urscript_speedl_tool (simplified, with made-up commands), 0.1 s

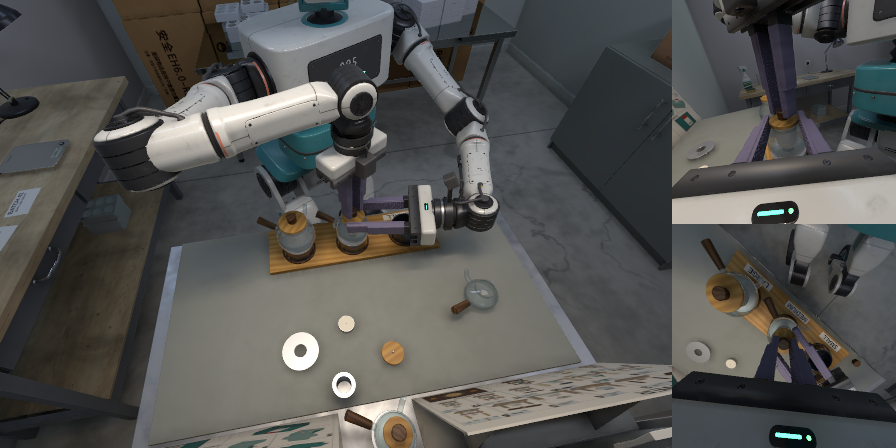R 12 499 425, 0 100 0, 75 0 66, 20. L 15 525 424, -99 12 10, 10 0 100, 50. Base. Camera 648, -4 79 61, 100 4 0

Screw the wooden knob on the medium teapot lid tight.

right: speedl(in_tool([0.000, 0.000, 0.000, 0.00, 0.01, 1.97]), a=5)
right: rq_move(231)
left: speedl(in_tool([0.000, 0.000, 0.000, 0.00, 0.00, 0.00]), a=5)
left: rq_move(167)
set_base([0.000, 0.000, 0.00])
